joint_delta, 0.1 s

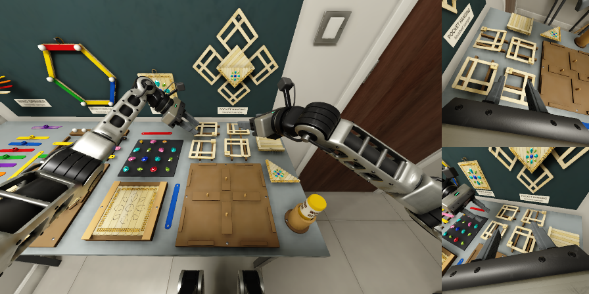R joints 43 43 -46 124 -146 63 34, 509 -95 192, 74 43 -51, 50 -86 1, 64. L joints 57 19 -34 59 -100 89 -67, 576 100 112, 1 -68 -73, -100 -3 1, 43. Torso joints 396. Base. Head 0 46. Camera 121 0 470, 70 0 -72, 0 -100 0

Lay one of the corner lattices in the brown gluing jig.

R505414463486409631589493 L529468478418484489448500 B500500500 E500499
